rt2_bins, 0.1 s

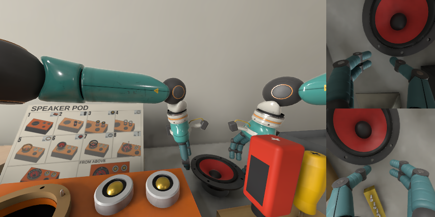R 543 -209 68, 20 20 -96, 98 -2 20, 40, tips 0 -29 145, 12 28 146, -12 28 146. L 547 -37 69, 18 -21 -96, -98 1 -19, 39, tips 0 29 146, 12 -28 147, -12 -28 147. Base. Camera 200 9 293, 98 9 -15, 10 -100 0

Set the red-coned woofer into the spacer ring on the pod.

0 128 131 129 128 128 128 174 128 128 128 128 128 128 128 128 128 128 124 128 128 128 128 175 128 128 128 128 128 128 128 128 128 128 128 128
